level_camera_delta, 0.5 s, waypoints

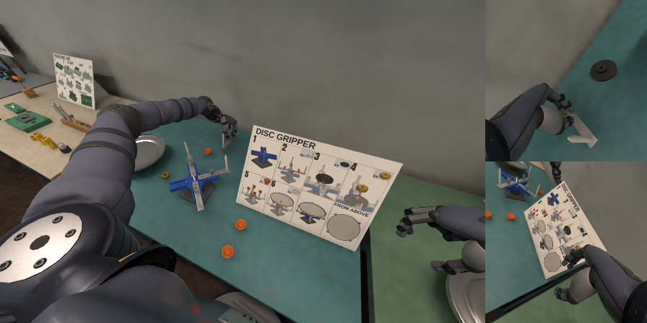R 337 339 105, 0 100 0, -26 0 96, 46, tips 15 16 124, 24 77 126, 6 77 125, -10 40 66, -22 39 59. L -62 518 672, 0 100 0, -75 0 -66, 5, tips 15 -36 124, 25 -55 126, 6 -57 125, -10 -42 56, -22 -42 51. Base. Head 30 46. Camera 585, 0 72 69, 100 0 0

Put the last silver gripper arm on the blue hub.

R500500500500500500499t500500500i500500500m500500500r500500500l500500500 L459434438499516499495t502489496i498506498m500505498r499500500l500500500 B500500500 E499500
